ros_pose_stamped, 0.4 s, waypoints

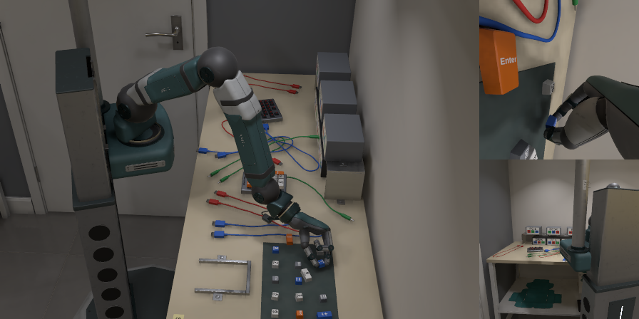R 466 -463 26, 0 -79 -62, 100 0 0, 5, tips 15 32 125, 16 60 126, 6 44 69. Base. Camera -10 -1475 1184, 19 78 -60, 97 -24 0
pose: {position: {x: 0.4662, y: -0.4632, z: 0.0262}, orientation: {x: 0.636, y: 0.635, z: -0.311, w: 0.308}}
gripper: {position: 0.0051}
thumb: {thumb_x: 0.0151, thumb_y: 0.0321, thumb_z: 0.1246}
index: {index_x: 0.0159, index_y: 0.0604, index_z: 0.1259}
middle: {middle_x: 0.0065, middle_y: 0.0439, middle_z: 0.0692}
base: {forward: 0.0000, left: 0.0000, turn_left: 0.000}

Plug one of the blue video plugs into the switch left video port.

pose: {position: {x: 0.4671, y: -0.4645, z: 0.0135}, orientation: {x: 0.636, y: 0.635, z: -0.310, w: 0.310}}
gripper: {position: 0.0000}
thumb: {thumb_x: 0.0157, thumb_y: 0.0350, thumb_z: 0.1239}
index: {index_x: 0.0163, index_y: 0.0573, index_z: 0.1251}
middle: {middle_x: 0.0064, middle_y: 0.0439, middle_z: 0.0690}
